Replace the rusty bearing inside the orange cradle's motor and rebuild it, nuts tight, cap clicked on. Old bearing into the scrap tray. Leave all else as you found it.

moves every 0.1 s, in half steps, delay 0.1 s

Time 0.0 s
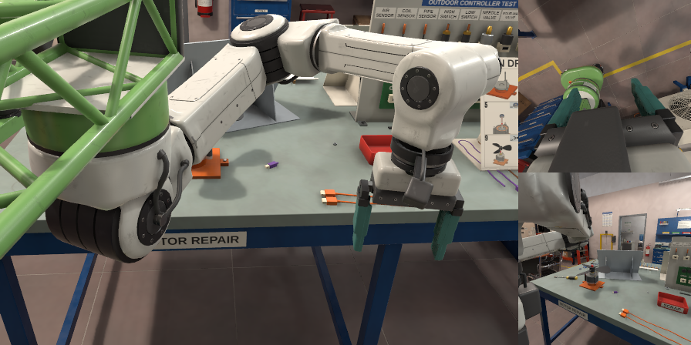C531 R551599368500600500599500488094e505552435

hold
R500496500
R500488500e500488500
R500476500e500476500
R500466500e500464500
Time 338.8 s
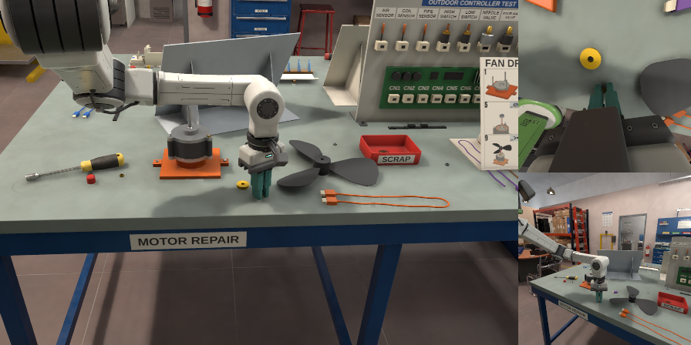C531 R507647473500600500581500558009e425579465

R464432518e464464512
R441428528e445458509
R426432535e432458501
R417438541e424462493
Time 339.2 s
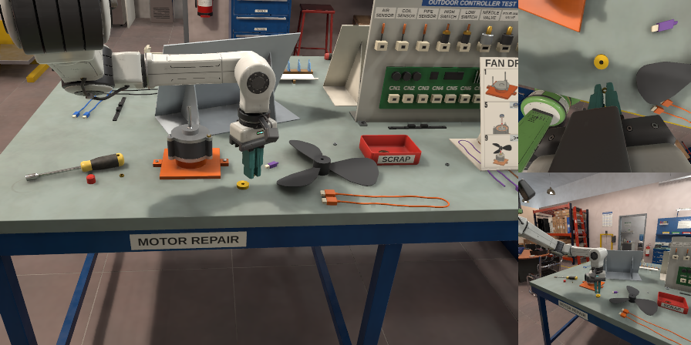C531 R497632478500600501581499558009e413570467

R411444543e424462487
R407452545e424464481
R406456546e427466476
R404462547e431468472
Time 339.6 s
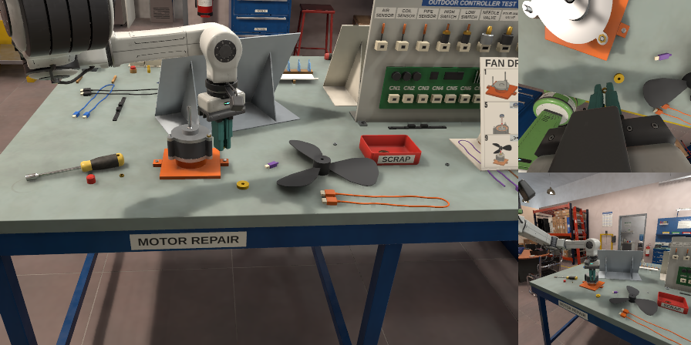C531 R478621487500600501581499558009e397563463

R404470547e436470470
R406480546e443476469
R413492542e453480471
R433512531e471496475
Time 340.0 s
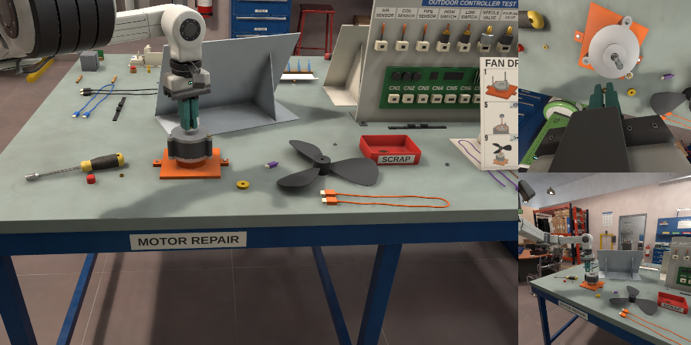C531 R458615497500600500581500558009e384558456

R457528522e483510480
R480532511e495514489
R494526503
R500514500
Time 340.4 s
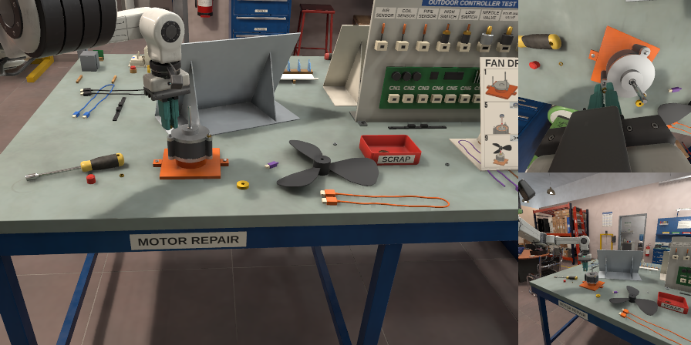C531 R450621501500600500581500558009e382560453

R500504500
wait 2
R501500499
hold
R501502499
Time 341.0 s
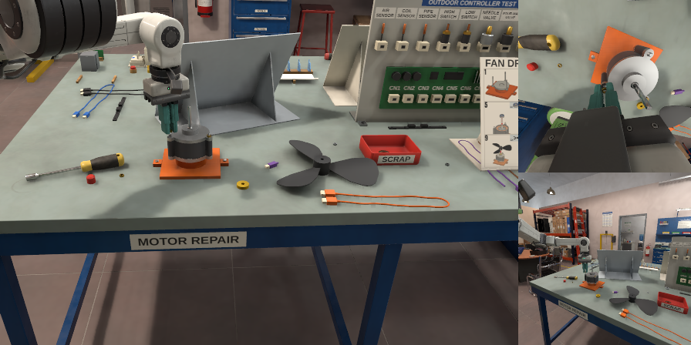C531 R450622501500600500581500558009e382560453

R501506499
R501508499
R500508500
R500508500
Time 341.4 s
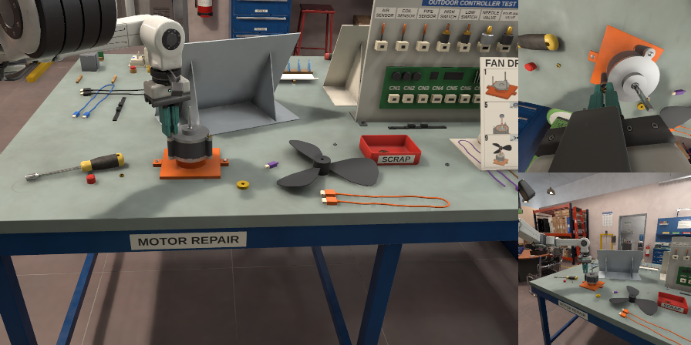C531 R451623500500600500581500558009e383561453

R500506500
hold
R500500500
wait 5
R501500501500542500500
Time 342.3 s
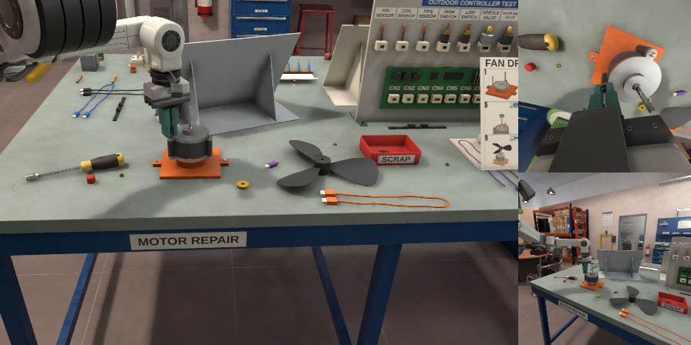C531 R450624500500600500581500558009e383561453

R501500501500584500500
R501500501500602500500e497472511
R501500501500604500500
R501500501501604499500e500472511
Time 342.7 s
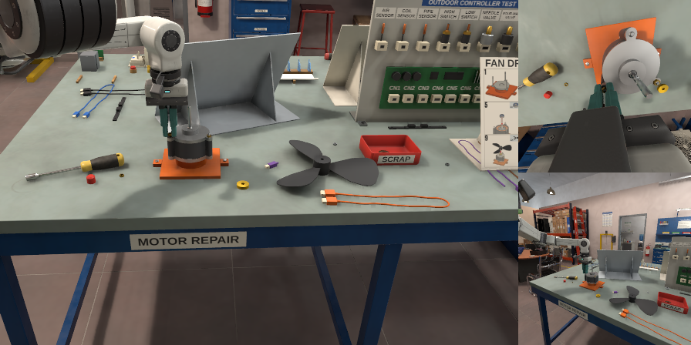C531 R450624500500600499600500495009e382557455

R501500501501604499500
R501500501501604499500
R501500501503606500500e500476508
R500500500503606500500
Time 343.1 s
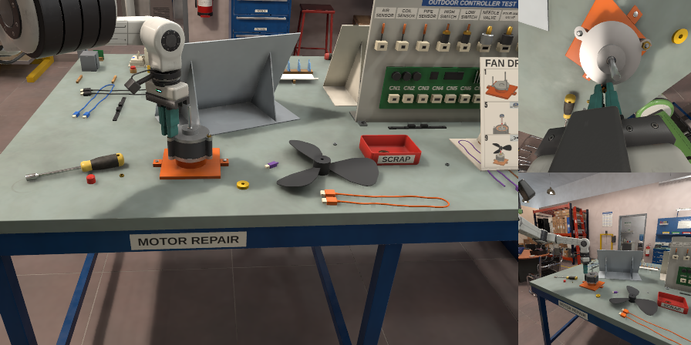C531 R451624500500600499569500428009e382552457

R500500500501604499500
R500500500500604500500e500474508
R501500501500604500500
R501500501500604500500
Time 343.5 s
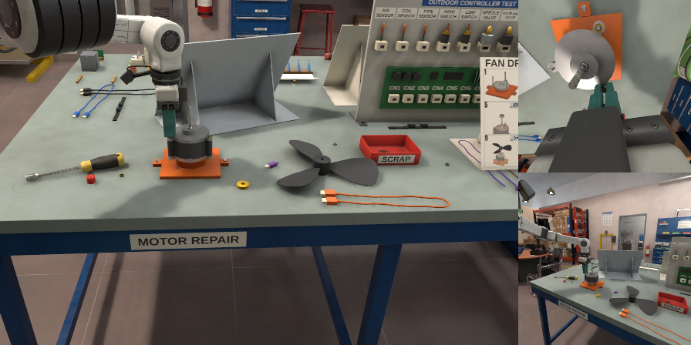C531 R451624500500600499510499400009e382548458

R501500501501602499500
R501498501501602499500e500478506
R501498501501604499500
R501498501503604500500
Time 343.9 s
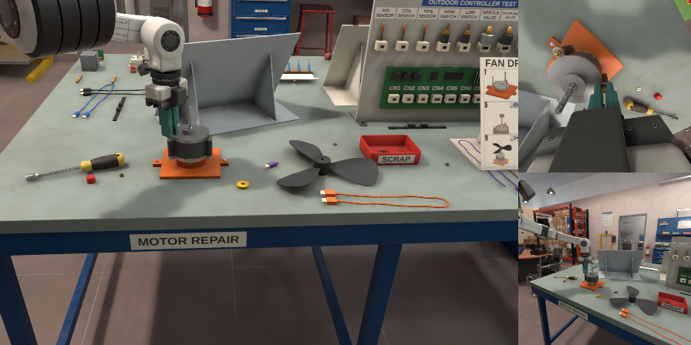C531 R451624500500600499432499427009e382543459

R501498501501604499500e501484504
R501498501501604499500
R501498501501604499500
R501498501501604499500e501486504
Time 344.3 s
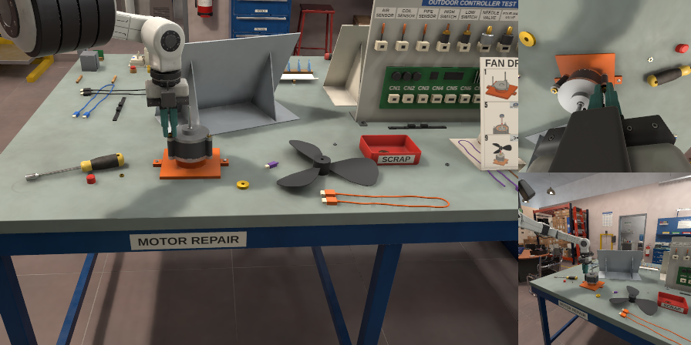C531 R450624500500600499400500494009e383541460

R501498501501596499510
R501498501501560499500
R501498501501524499500
hold
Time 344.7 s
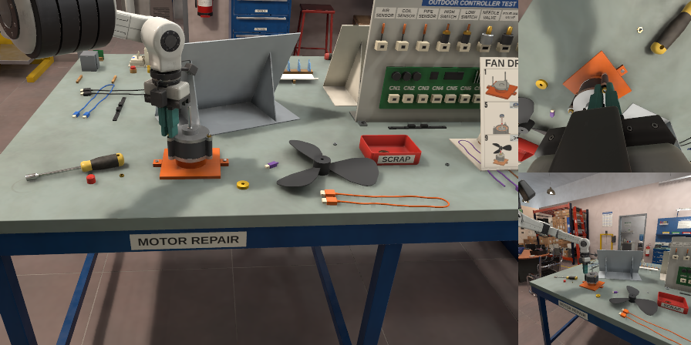C531 R450624500500600499408500539009e383539461

hold
hold
hold
hold
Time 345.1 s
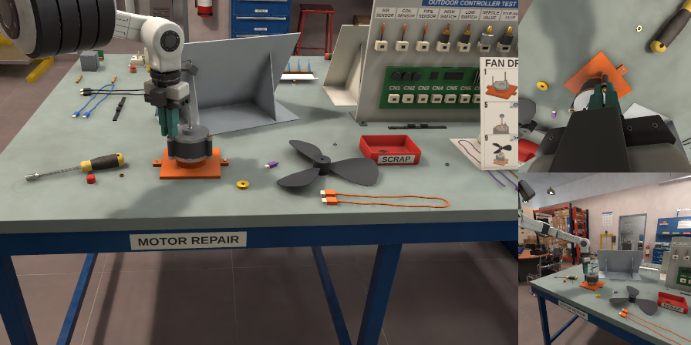C531 R451624500500600500408500540017e383539461

hold
hold
R500500500500492500500
R500500500500454500500
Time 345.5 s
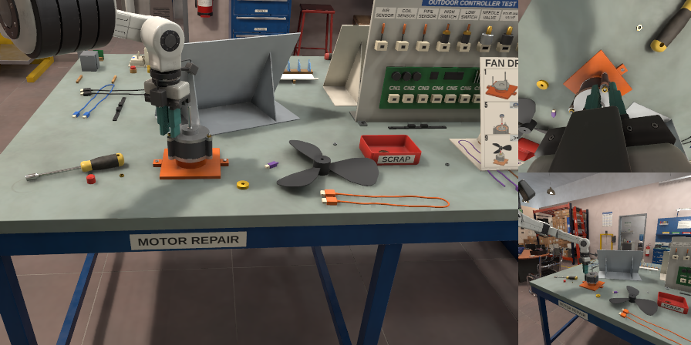C531 R451624501500600500407500538019e383539461

R500500500499414501500e499504499
R501500499499394501500
R500498500500390500500
R500498500500390500500e497516494
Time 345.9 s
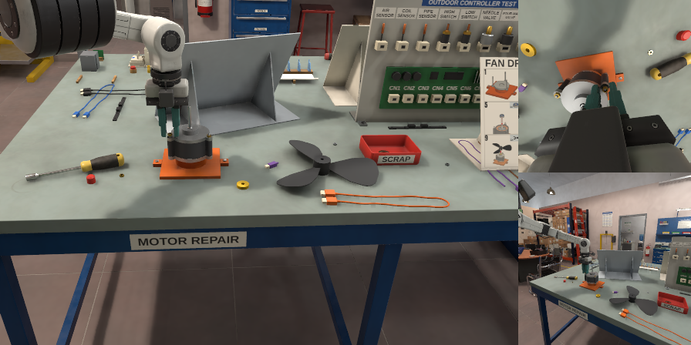C531 R451624501500600500402500479019e383541460

R500500500500390500500
R501500499499390501500e500512497
R499500499499390501500
R500498500500390500500e499514496
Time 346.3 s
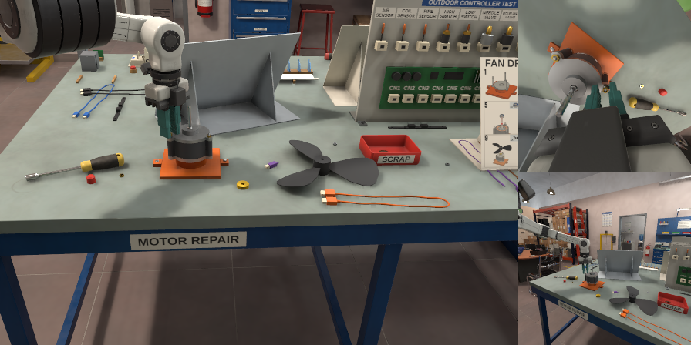C531 R451624501500600500447500415019e382544459

R500500500500390500500
R500498500500390500500
R500500500499390501500e500518494
R500500500499390501500
